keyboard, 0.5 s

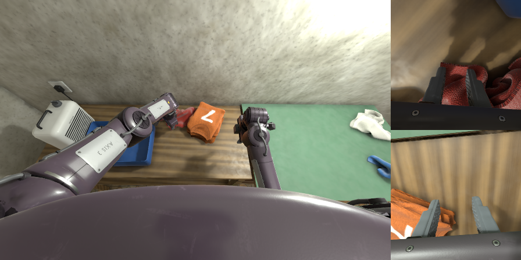R 210 627 322, 0 99 14, 0 14 -99, 44. L -155 782 477, -4 100 6, -65 -7 76, 28. Base. Head 0 60. Camera 779, 0 87 50, 100 0 0

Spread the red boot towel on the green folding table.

L> d4 r8 s6
